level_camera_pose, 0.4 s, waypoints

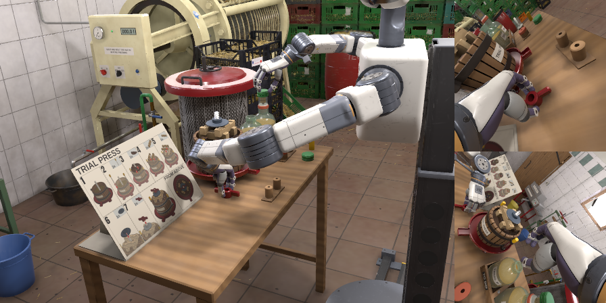R 118 443 1697, -32 94 11, -92 -28 -29, 32, tips 15 23 125, 24 70 125, 7 70 125, -10 40 66, -22 39 59. L -51 725 1398, 3 100 6, -44 6 -89, 34, tips 15 -22 124, 24 -71 125, 6 -70 125, -10 -40 66, -22 -39 60. Base. Camera 1530, -2 38 92, 100 7 0
R530611674468594511408472471032t500500500i500500500m500500500r500500500l500500500 L487681600503600506456506411034t500500500i500500500m500500500r500500500l500500500 B500500500

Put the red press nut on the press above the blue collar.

R529611674468594511408472471032l501500499 L487681600503600505456506411016t500492499i499506499m500506500r500500499l501500499
